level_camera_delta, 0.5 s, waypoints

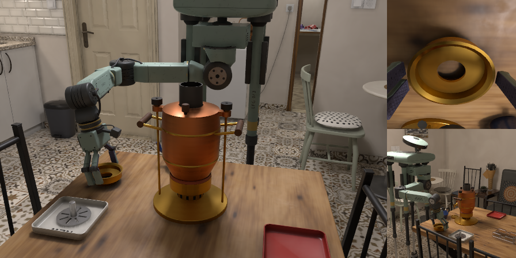R -260 498 927, 22 97 -5, 21 0 98, 120. Base. Camera 522, 0 35 94, 100 -1 0

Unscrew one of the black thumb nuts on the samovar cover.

R500391500515569501460 B500500500
